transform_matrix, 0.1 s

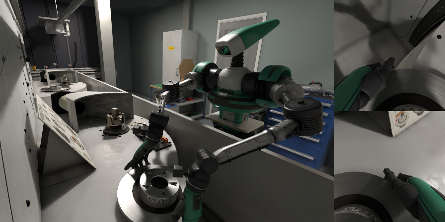R 608 41 971, 10 48 -87, 30 -85 -44, 0, tips 65 95 80, 23 81 105, 5 83 111, -13 78 106, -32 68 91. L 637 217 935, 30 -65 -70, -26 -76 60, 0, tips 64 -96 80, 23 -80 105, 5 -84 111, -13 -79 106, -31 -68 91. Base. Camera 889 532 1415, -58 -75 -31, -80 61 2
right matrix: 0.948 0.301 0.105 0.608 0.216 -0.848 0.483 0.041 0.234 -0.436 -0.869 0.971; gripper: 0.000; thumb: 0.065 0.095 0.080; index: 0.023 0.081 0.105; middle: 0.005 0.083 0.111; ring: -0.013 0.078 0.106; little: -0.032 0.068 0.091
left matrix: 0.919 -0.259 0.297 0.637 -0.003 -0.759 -0.651 0.217 0.394 0.597 -0.699 0.935; gripper: 0.000; thumb: 0.064 -0.096 0.080; index: 0.023 -0.080 0.105; middle: 0.005 -0.084 0.111; ring: -0.013 -0.079 0.106; little: -0.031 -0.068 0.091
base: 0.000 0.000 0.000

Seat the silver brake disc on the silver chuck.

right matrix: 0.946 0.308 0.107 0.610 0.218 -0.841 0.496 0.043 0.242 -0.446 -0.862 0.970; thumb: 0.065 0.095 0.079; index: 0.024 0.076 0.102; middle: 0.005 0.085 0.113
left matrix: 0.919 -0.258 0.297 0.637 -0.003 -0.759 -0.651 0.218 0.393 0.598 -0.698 0.934; ring: -0.014 -0.078 0.106; little: -0.032 -0.068 0.091
